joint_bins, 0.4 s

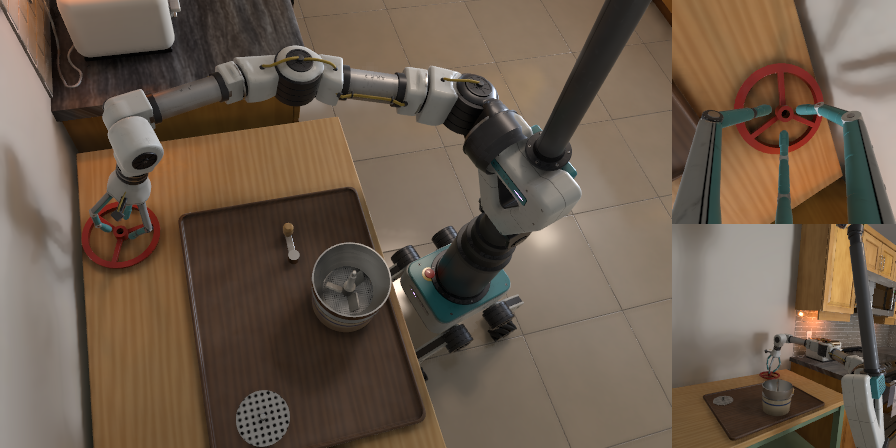R joints 112 34 -97 37 -89 76 -112, 870 -358 50, 31 -6 -95, 39 -90 18, 43, tips 0 -28 200, 24 14 199, -24 14 199. Torso joints 179. Camera 817 302 1163, -30 -36 -88, -87 48 11

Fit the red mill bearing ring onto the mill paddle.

121 127 128 125 127 120 127 47 128 135 128 123 125 129 133 125 128 128
